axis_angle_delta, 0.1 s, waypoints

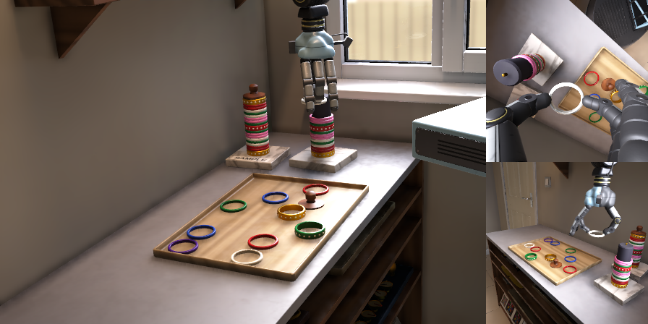R 617 93 233, 0 0 -100, -84 54 0, 53, tips 0 -39 162, 30 95 176, 0 37 165, -30 95 176. Camera -699 1263 671, 78 -54 -33, -59 -80 -8

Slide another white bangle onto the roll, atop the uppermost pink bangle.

position: 5.0 -6.0 0.5; rotation: -0.03 -0.02 1.00 3.3; gripper: 3.8; thumb: 0.0 0.9 -0.3; index: 0.0 0.0 0.0; middle: 0.0 -1.4 -0.5; ring: 0.0 0.0 0.0
